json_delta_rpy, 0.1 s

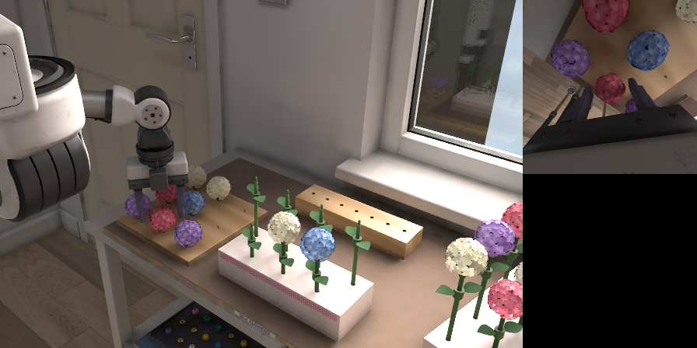R 510 251 819, 0 0 -100, 92 -40 -1, 64. Base. Camera 120 -595 1408, 53 70 -48, 80 -60 0

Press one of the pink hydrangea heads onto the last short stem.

{"arm": {"position": {"x": 0.2, "y": 0.1, "z": -3.0}}}
